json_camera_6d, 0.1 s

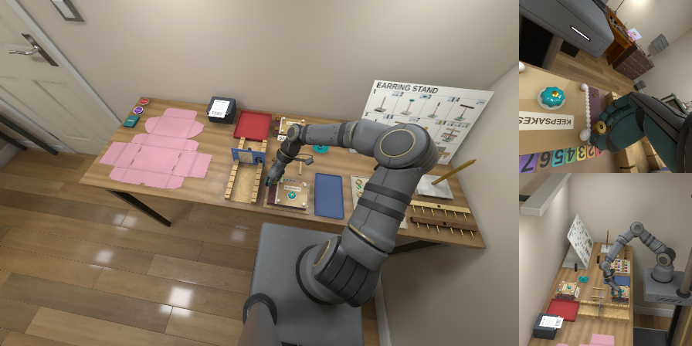R 60 36 752, 0 50 86, -76 56 -32, 26, tips 13 20 104, 18 59 105, 4 59 105. Base. Head 9 60. Camera 708, 0 -50 -86
{"arm": {"position": [0.060, 0.036, 0.752], "rotation": [0.649, 0.657, -0.384, -0.761, 0.562, -0.325], "gripper": 0.026, "thumb": [0.013, 0.020, 0.104], "index": [0.018, 0.059, 0.105], "middle": [0.004, 0.059, 0.105]}, "base": [0.000, 0.000, 0.000], "head": [0.165, 1.042]}

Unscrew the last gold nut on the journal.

{"arm": {"position": [0.060, 0.036, 0.751], "rotation": [0.652, 0.656, -0.381, -0.758, 0.564, -0.327], "gripper": 0.025, "thumb": [0.013, 0.022, 0.104], "index": [0.018, 0.057, 0.105], "middle": [0.004, 0.057, 0.105]}, "base": [0.000, 0.000, 0.000], "head": [0.164, 1.042]}
